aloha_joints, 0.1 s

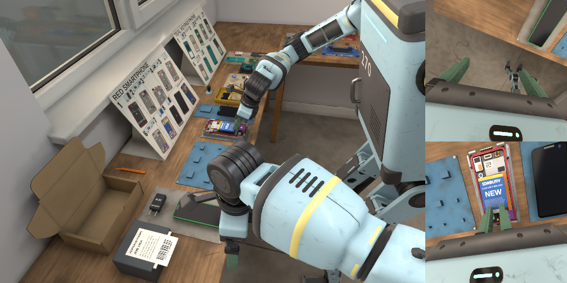R joints 57 32 -70 105 30 -86 73, 460 -146 813, 35 -6 -93, -13 -99 2, 15. L joints 85 72 -76 109 -98 87 -143, 416 402 962, 0 0 -100, 0 -100 0, 110. Torso joints 487. Base. Camera 393 689 1493, 15 -72 -67, -99 -15 -5
[1.475, 1.263, -1.330, 1.910, -1.702, 1.515, -2.504, 1.00, 0.996, 0.557, -1.222, 1.838, 0.518, -1.509, 1.271, 0.13, 0.487, 0.000, 0.000, 0.000]

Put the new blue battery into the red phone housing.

[1.475, 1.263, -1.330, 1.909, -1.702, 1.515, -2.504, 1.00, 0.997, 0.550, -1.225, 1.824, 0.523, -1.505, 1.259, 0.00, 0.487, 0.000, 0.000, 0.000]
